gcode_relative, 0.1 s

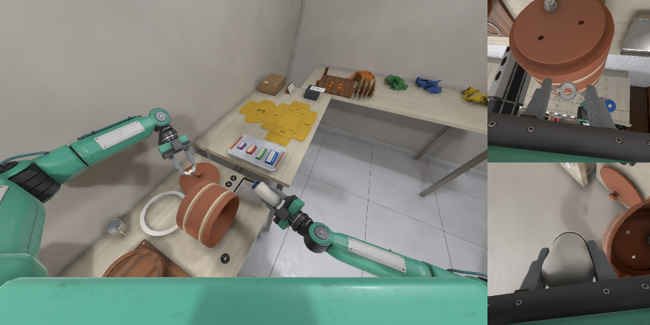R 453 -94 230, 77 63 -8, -42 42 -80, 49. L 544 218 275, -53 -47 -70, 70 -71 -5, 45. Base. Head 0 48. Camera 134 0 769, 67 0 -75, 0 -100 0

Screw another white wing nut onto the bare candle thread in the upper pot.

T1 G91 G1 X-1.7 Y10.4 Z-6.7 A-1.9 B-1.5 C-4.9 S39.3
T2 G91 G1 X1.7 Y5.3 Z-12.5 A-0.1 B3.3 C2.3 S34.9
